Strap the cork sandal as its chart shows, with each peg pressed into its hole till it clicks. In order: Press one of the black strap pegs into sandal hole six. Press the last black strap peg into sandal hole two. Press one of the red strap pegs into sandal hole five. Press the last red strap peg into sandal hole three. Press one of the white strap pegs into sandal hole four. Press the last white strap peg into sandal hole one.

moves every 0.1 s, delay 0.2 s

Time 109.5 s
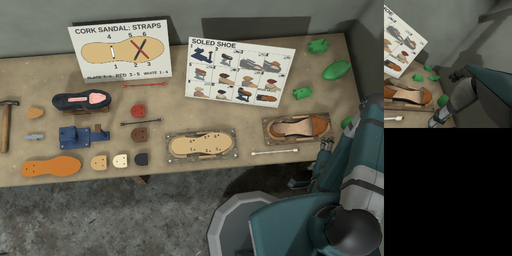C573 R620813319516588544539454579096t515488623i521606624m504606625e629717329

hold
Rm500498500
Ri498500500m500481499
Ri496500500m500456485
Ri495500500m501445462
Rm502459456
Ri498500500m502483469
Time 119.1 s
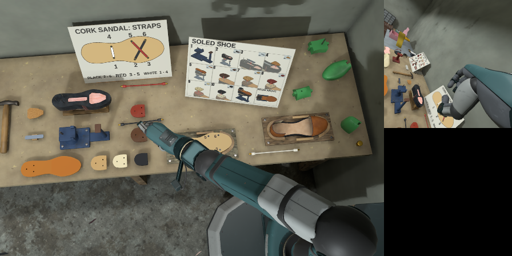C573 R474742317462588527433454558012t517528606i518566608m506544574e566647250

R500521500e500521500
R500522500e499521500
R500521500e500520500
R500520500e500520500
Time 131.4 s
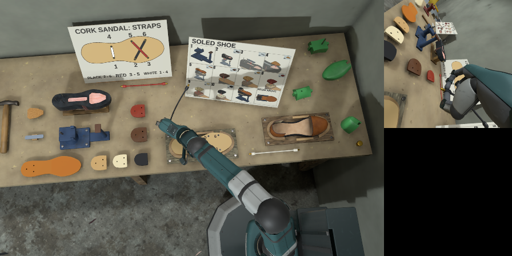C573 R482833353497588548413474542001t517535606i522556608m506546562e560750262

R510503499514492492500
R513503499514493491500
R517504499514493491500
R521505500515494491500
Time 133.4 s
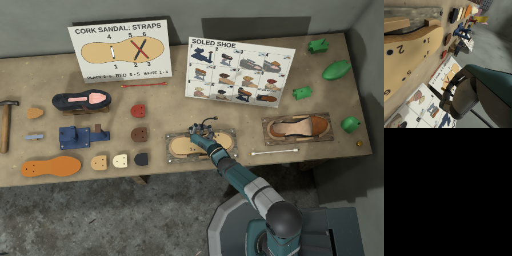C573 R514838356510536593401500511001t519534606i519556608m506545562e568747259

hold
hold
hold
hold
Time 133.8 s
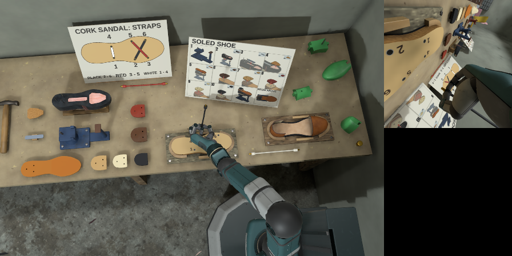C573 R514838356510536593401500511001t519534606i519556608m506545562e568747259

hold
hold
hold
hold
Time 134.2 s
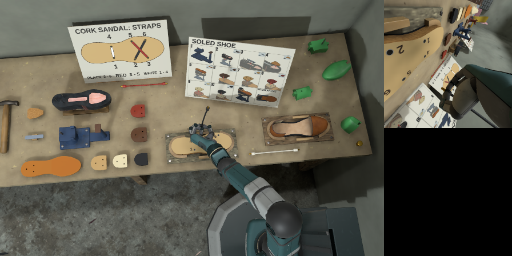C573 R514838356510536593401500511001t519534606i519556608m506545562e568747259

hold
hold
hold
hold
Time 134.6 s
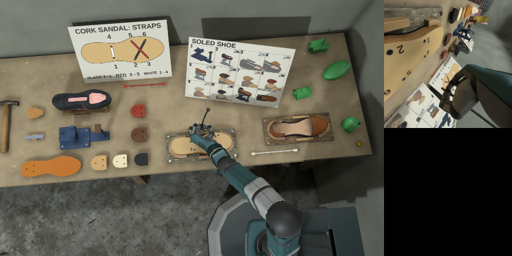C573 R514838356510536593401500511001t519534606i519556608m506545562e568747259

hold
hold
hold
R512492495500502501500
R524484490500504501500
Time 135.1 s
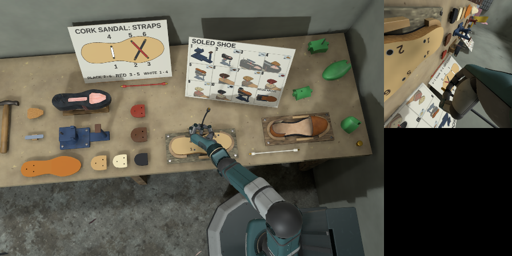C573 R514838356510536593401500511001t519534606i519556608m506545562e568747259

R532479486500505502500
R533479486500505502500i502491495m500500501
R530482488500505501500
R525485492500504501500t501511494i502489493
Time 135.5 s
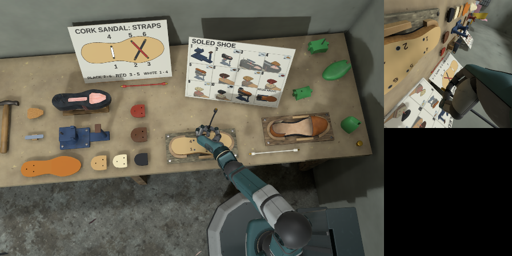C573 R523833352514536592401498515001t519534606i519556608m506545562e574745250

R514492496t501513493i502488492
R506497500500501500500t501512494
R502500501t500507497i501492496m500501499
hold
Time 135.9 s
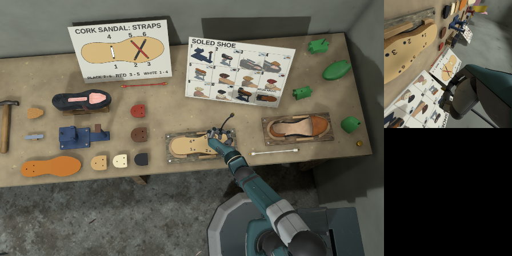C573 R532826348518536591402497521001t518535606i519556608m506545563e581743239

hold
Ri502492495 B500500498
B500500489
B500500472
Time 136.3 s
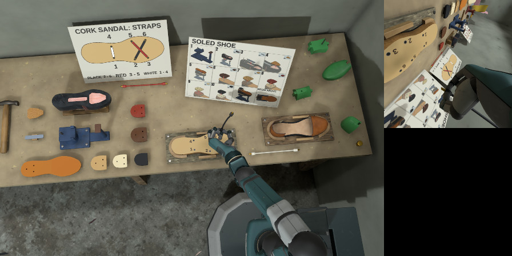C573 R533826348518536591402497521001t518535606i519556608m506546562e581743239

R501500501 B500500455
B500500444
R500500500500500500500 B500500439
R500500500 B500500441
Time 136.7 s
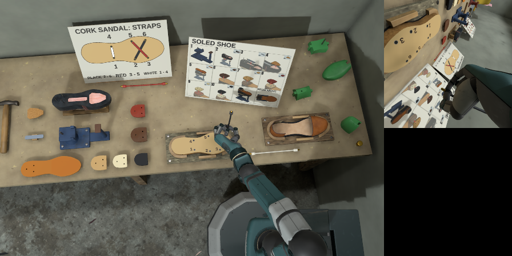C573 R542826353526536590404497529001t517535606i520556608m506546562e581743240

B500500451
B500500466
B500500484
R499500499 B493500496
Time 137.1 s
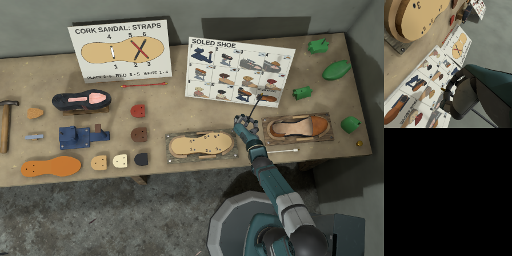C573 R563826361541536584411497545001t517535606i520556608m506546562e582743243

B479500501
B467500501
B465500501
B474500501
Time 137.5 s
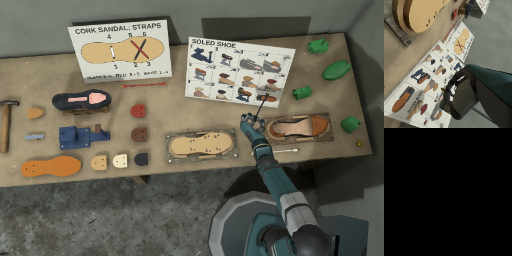C573 R568827361543536583412497547001t517535606i520556608m506546562e586743243

Rt502508496m500499501 B488500501
B498500508
B501500521
R500499500 B501500536
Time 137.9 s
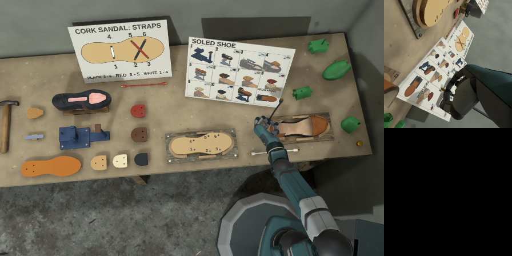C573 R581826358543536583412497547001t517535606i520556608m506546562e597743240

B500500548
R499500500 B500500558
B500500565
R499500500500500500500 B500500571
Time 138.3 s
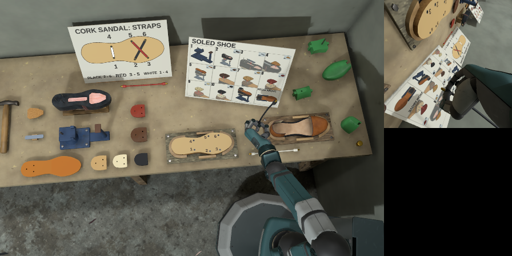C573 R571826355536536586408497540001t518535606i520556608m506545563e596743239

B500500573
B500500572
B500500568
B500500561
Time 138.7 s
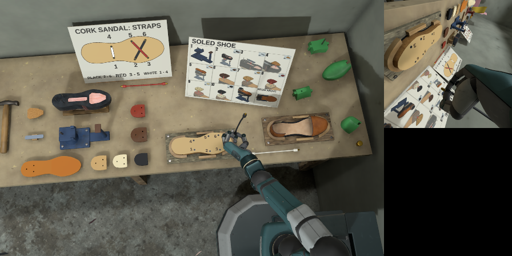C573 R544826343515536592402497518001t518535606i520556608m506545563e595743235

B500500552
R500500500 B500500541
B500500529
R500500500 B500500515
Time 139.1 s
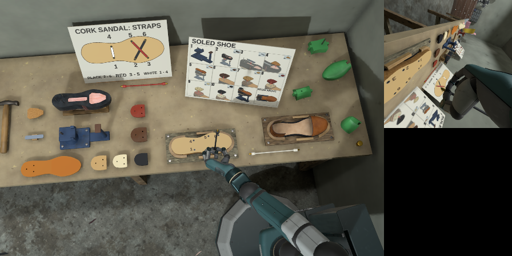C573 R525826328498536593400497499001t518535606i520556608m506545563e596743232

R501500501
hold
R500500500
hold
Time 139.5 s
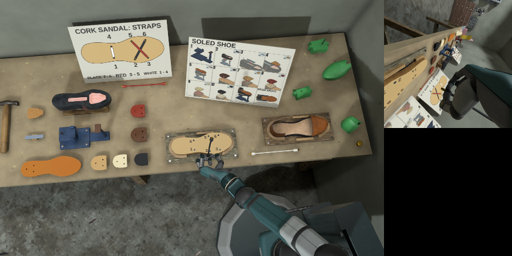C573 R520826323493536593400497493001t518535606i520556608m506545563e596743231

hold
R506507515500503500500
R513514531500507500500
R517517540500509500500t502509496i501491495
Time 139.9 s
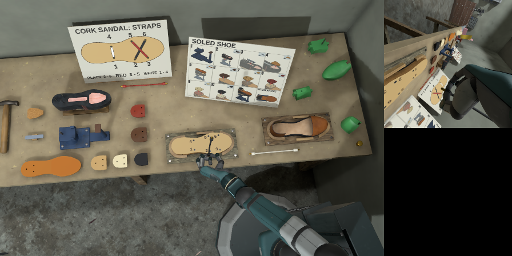C573 R520826324493536593400497494001t518535606i520556608m506545563e596743231

R519518542500509500500t502511495i501490494
R520520544500509500500t503513493i502488492
R519523543500509500500t503515492i503486491
R514530530501506500500t503516491i504485490
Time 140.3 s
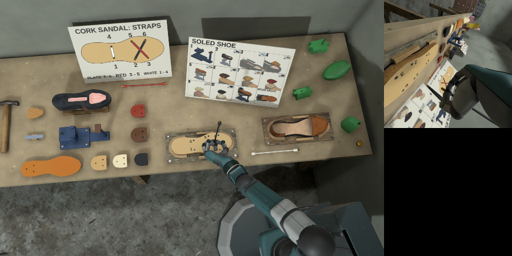C573 R528834341506537593400497507001t518535606i519556608m506545563e588745243

R509535516501503500500t503518490i504483489
R505533507t502518490
R502525502t502514492i503487491
R501513500t501510495i502490494m500501499
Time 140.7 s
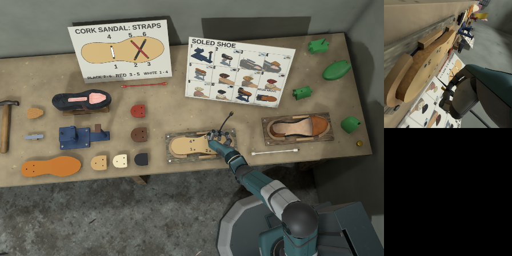C573 R533848352513536592401497515000t519535606i519556608m506545563e580750259

Rt501507497i502493496
R500500500500500500500
hold
hold
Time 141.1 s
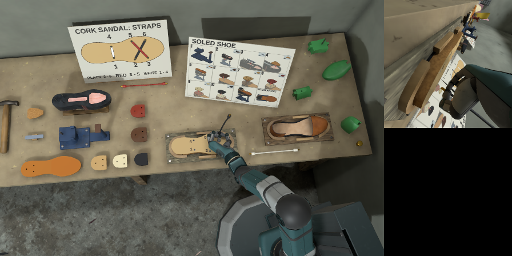C573 R533853352513536592401497515001t519535606i519556608m506546562e577754265

hold
hold
hold
hold
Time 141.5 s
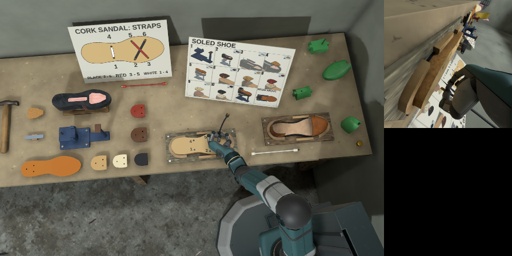C573 R533853352513536592401497515001t519535606i520556608m506546562e577754265

hold
hold
hold
R500502500503500501500
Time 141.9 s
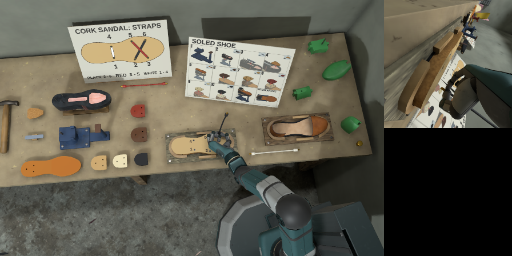C573 R533853352513536592401497515001t519535606i520556608m506546562e577754265

R500504500505500503500
R500505500505500503500
R500504499505500503500i500492495m500499501
R500503500
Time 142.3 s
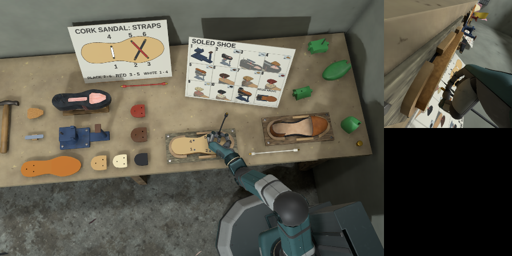C573 R533854352512532594401493515001t519535606i520556608m506546562e575755267

R500504500
R501503500
R500502500
R500501500
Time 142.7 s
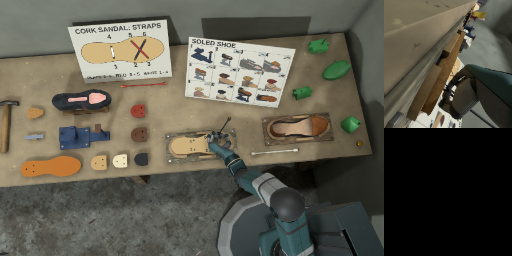C573 R533855352511529595401491515001t519535606i519556608m506545563e574757270

R500501499
R500500498
hold
R500500499
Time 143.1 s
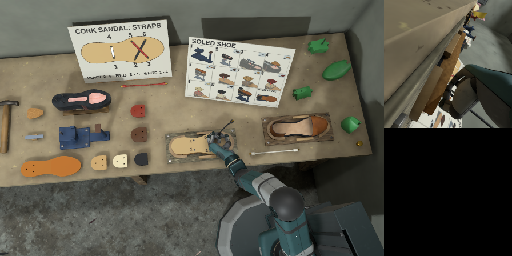C573 R533856352511529595401491514001t519535606i519556608m506545563e573758270

R500501499
hold
hold
hold
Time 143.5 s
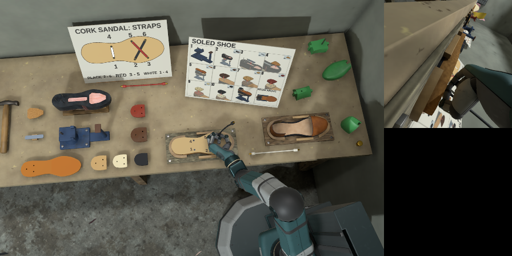C573 R533856352511529595401491514001t519535606i519556608m506545563e573758270

hold
hold
hold
hold
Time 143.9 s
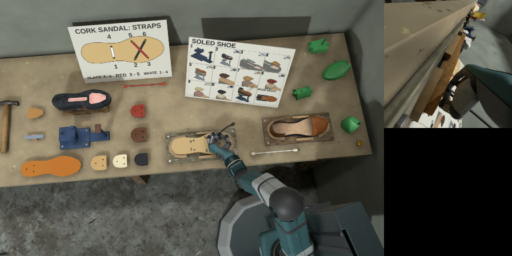C573 R533856352511529595401491514001t519535606i519556608m506545563e573758270

R500501500500500502500
R500502500501501504500
R500503500501501504500
R500503499500500504500t500508496i502491495
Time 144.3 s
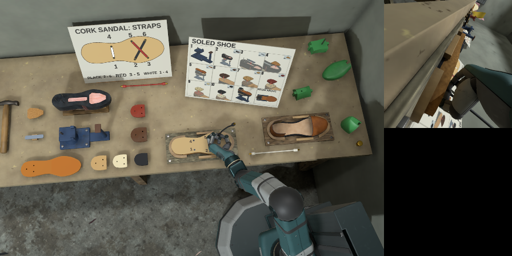C573 R533856352511529595402489515001t519535606i519556608m506545563e573758271

R499503500501500504500t501511495i502490494
R500504500501500504500t502513493i503488492
R500505500500501504500t503515492i503486491
R500505500500500503500t503516491i503485490
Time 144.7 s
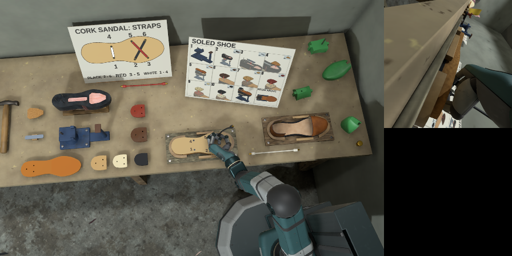C573 R533857351510528595403483515001t517534606i519556608m506545563e572760273

R499504500500500502500t504518490i504483488
hold
hold
hold
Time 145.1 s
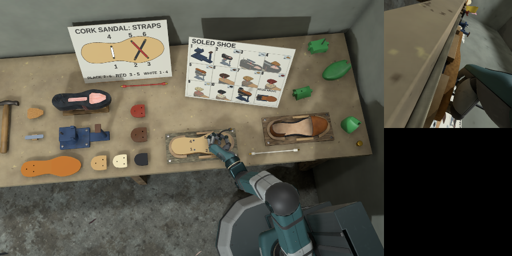C573 R533858351509529595404478516001t516535606i519556608m506545563e571761274

hold
hold
hold
R500501500t503510496i502491495
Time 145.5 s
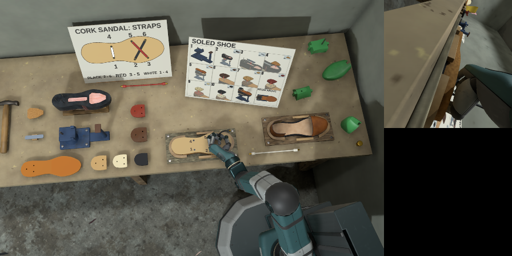C573 R533858351509529595404478516001t516535606i519556608m506545563e571761274

R500500499t500501500i500499500
R500500500t500498500i500502500
R500500501499500500500t500495501i499504499
R500499501494500498500t500493499i499509499m500499503
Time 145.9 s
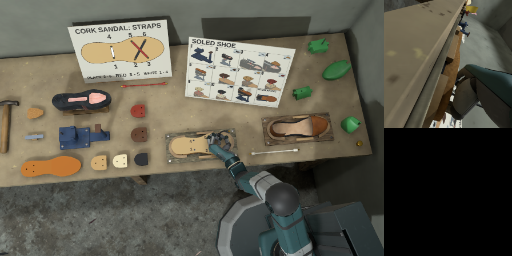C573 R533858351509529595404479516002t516534606i519557608m506545563e571761274

R500497501489501496500t501492500m500499506
R500495501485501495500t501497500i499505500m500500506
R500496501483501495500t501501500m500500506
R500496501484502495500m500500506
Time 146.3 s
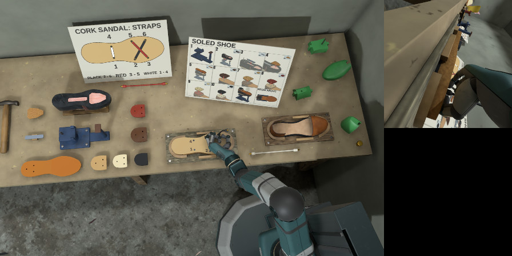C573 R533857352511539591403484518013t516526606i518565607m506544567e573758270

R499496501485502495500
R499496500487501496500t500501500i500499500
R499497500490501497500m500500502
hold
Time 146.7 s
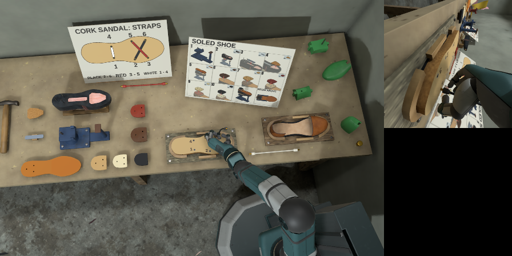C573 R533856352517558580403497523012t517528606i517566607m506544573e578752262

R500500500
hold
hold
hold
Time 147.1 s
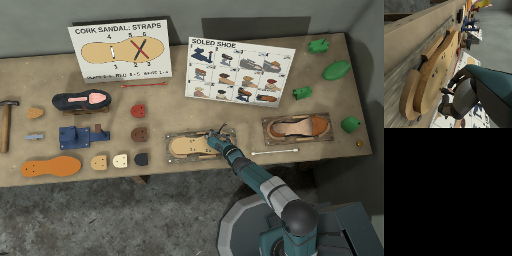C573 R533856352519563576403500524011t517529606i517565607m507543575e580751260

hold
hold
hold
hold
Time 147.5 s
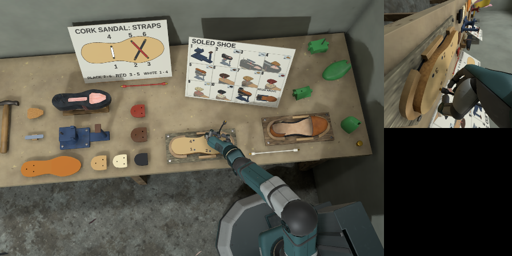C573 R533856352518563576403500524011t517529606i517565607m507543575e580751260

hold
hold
hold
R500499501t500504500i500495500
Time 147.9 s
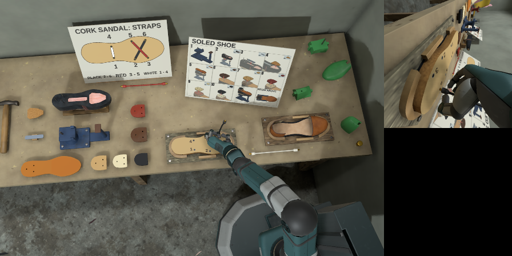C573 R533856352518563576403500524011t517529606i517565607m507543575e580751260

hold
R500499501i501495500
Rt501502500i501495500
Rt500502500i500495500
Rt500502500i500495500m500500499
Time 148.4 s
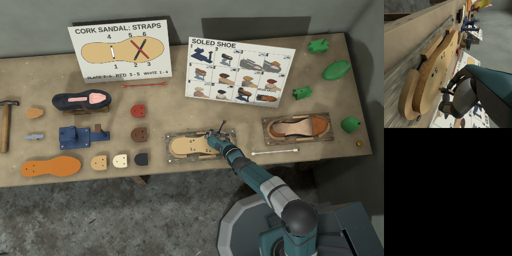C573 R533856352519563576403500524005t517532606i518561608m507543575e580751260

Rt500503500i500495500
Rt500499500i500499500
Rt501502498i501497498m500500499
Rt501503498i501496497m500500498
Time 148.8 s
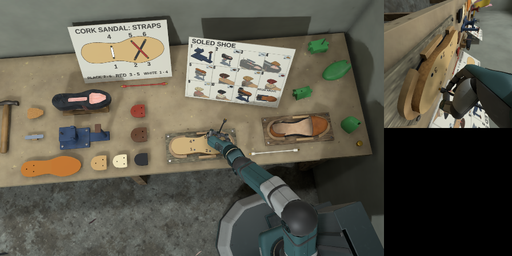C573 R533856352519563576403500524001t517534607i518556608m507543574e580751260

Rt501505498i501495498m500500497
Rt500505498m500500497
Rt500506497i501494497
Rt500507497i501493496m500500498
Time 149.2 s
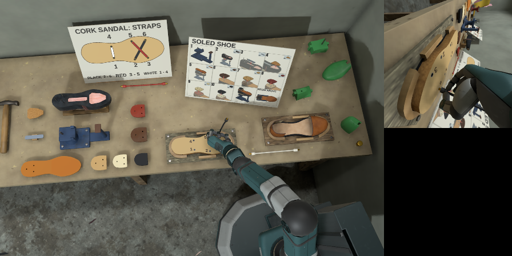C573 R533856352519563576403500524001t518534606i519556608m507543572e580751260

Rt500508497i501492496
hold
R501502499501502504500t501509496i502491495m500500499
R501503499502504509500t501509495
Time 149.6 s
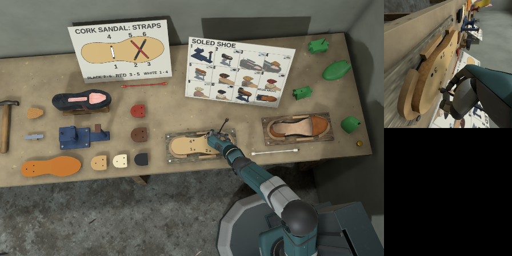C573 R533856352519563576403500524001t517534607i519556608m507544569e580751260

R501505499502504510500t501510495i502490494m500500499
R500507499502504509500
R500507500502503507500t503511494i502489493m500500499
R501507500501502505500
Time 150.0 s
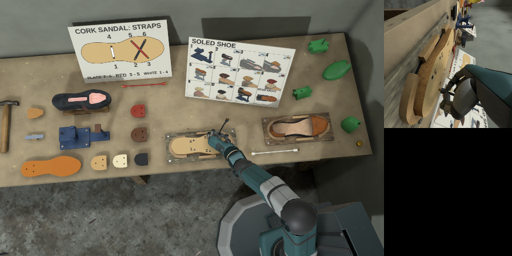C573 R533856352515562577405489528000t516534607i519556609m507544568e579752261

R500508500501501503500
R500509500501501503500t504513494i503488493m500500499
R500510500500501503500
R500510500500501502500t504514493i503486492m500501499
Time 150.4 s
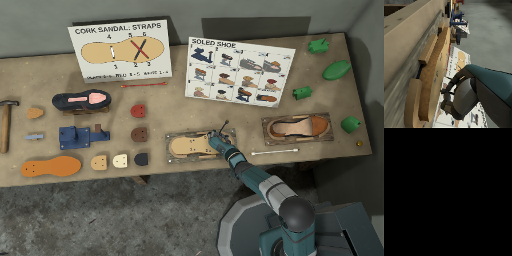C573 R533857351512562578407480531000t515534606i519556608m507544568e578753263

R501508501501501502500
R501508501501501502500t504515492i503485491m500500499
hold
hold
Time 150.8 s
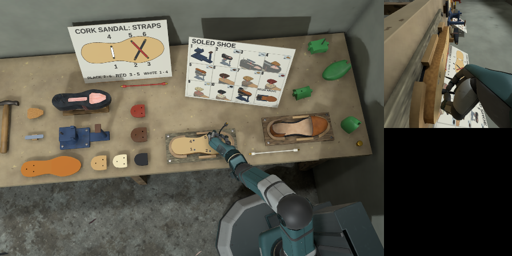C573 R533858351511561578408476532001t515535606i519556608m507544566e577754265

R500508500t504516491i503484490m500500499
hold
R500506500t502508497i501492496
R500502500t501500500i501500500m500500501
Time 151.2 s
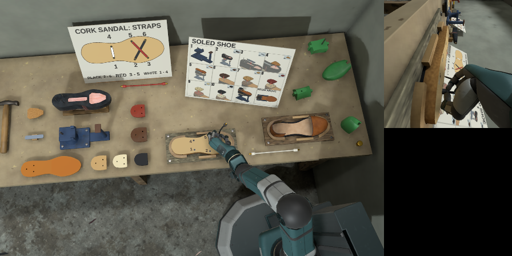C573 R533858351510561579409474532001t515535606i519557608m507544566e577754265

R501500501499499497500t500497501i500502500
R501499502498498493500t500495501i500504500
R500499502497497491500t500490500i499511499m500500502
R499498502497497491500t501493501i498512499m500499505
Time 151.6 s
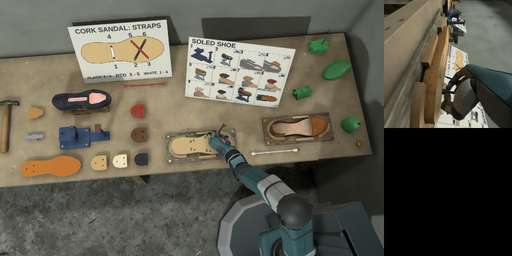C573 R533858351511562578408477532002t515534606i519558608m507544566e578753264

R497494491498496494500t502497500i499507500m499500506
R494488475500495498500i499501500m499500505
R488478469503495503500m500500503
R481468473506495507500m500500502
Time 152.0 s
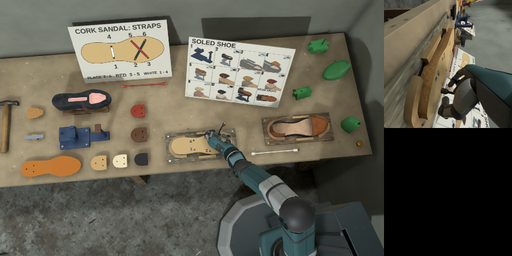C573 R533857352515563576405489528015t515526607i517569607m507543569e579752261

R477464477507494509500t501500500i500499500
R476464479508494510500
R479469483507495509500
R483476487504496507500
